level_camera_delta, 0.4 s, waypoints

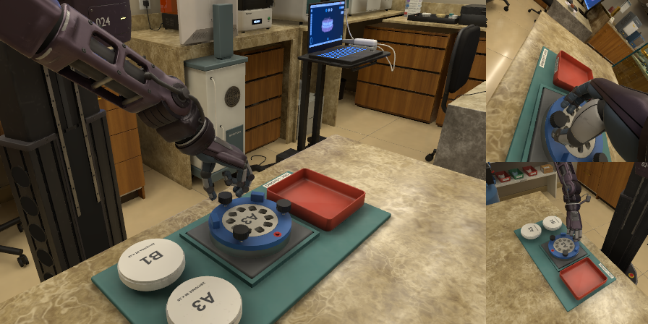R -31 350 579, -1 100 0, 92 1 38, 32, tips 12 17 104, 20 62 105, 5 62 106, -8 34 54, -18 33 48. Base. Camera 427, 0 45 89, 100 0 0

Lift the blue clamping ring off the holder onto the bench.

R500486500500502500500t500500500i500501500m500500500r500501501l500500501 B500500500
